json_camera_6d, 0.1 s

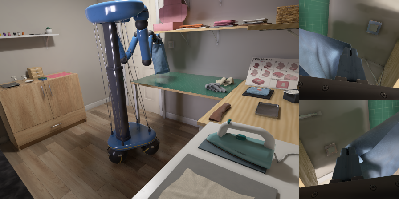R 137 -661 2056, 59 18 78, -26 97 -3, 3. L -8 -698 2177, 60 17 78, 26 -97 2, 2. Base. Camera 1380, -6 -93 -36
{"right": {"position": [0.137, -0.661, 2.056], "rotation": [0.761, 0.189, -0.621, -0.261, 0.965, -0.026], "gripper": 0.003}, "left": {"position": [-0.008, -0.698, 2.177], "rotation": [-0.758, -0.194, 0.622, 0.261, -0.965, 0.017], "gripper": 0.002}, "base": [0.000, 0.000, 0.000]}

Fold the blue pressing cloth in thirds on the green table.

{"right": {"position": [0.167, -0.684, 2.086], "rotation": [0.761, 0.188, -0.621, -0.159, 0.982, 0.103], "gripper": 0.005}, "left": {"position": [0.021, -0.720, 2.206], "rotation": [-0.758, -0.194, 0.622, 0.158, -0.981, -0.113], "gripper": 0.002}, "base": [0.000, 0.000, 0.000]}
